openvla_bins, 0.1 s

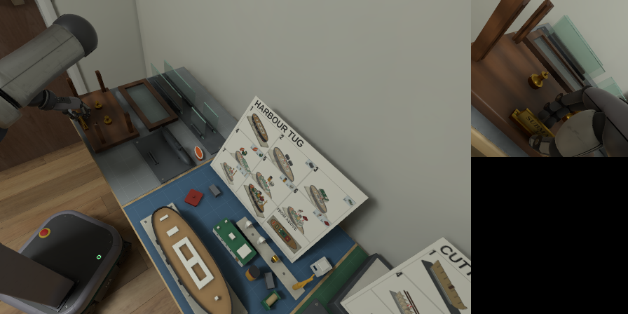R -556 -144 903, -7 54 84, 83 -44 35, 18, tips 12 24 104, 20 54 105, 5 55 105, -8 34 55. Base. Camera 1565, 15 -58 -80

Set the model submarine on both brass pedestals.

130 123 122 128 128 128 96 128 121 128 128 135 128 128 135 128 128 128 128 128 128 128
